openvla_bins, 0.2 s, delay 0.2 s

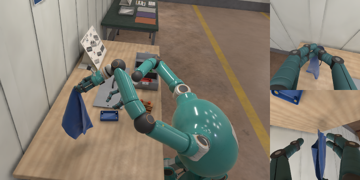R -146 85 1408, -67 73 -10, 63 50 -60, 59, tips 0 -39 145, 12 37 146, -12 38 147. L -285 -11 1124, -88 44 21, -10 -59 80, 0, tips 0 5 144, 12 -3 147, -12 -5 146. Base. Camera 1087, 8 -81 -58

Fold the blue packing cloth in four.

128 129 127 128 128 128 121 128 128 128 128 128 128 128 128 128 129 129 124 127 126 129 0 128 128 128 128 128 128 128 128 128 128 128 128
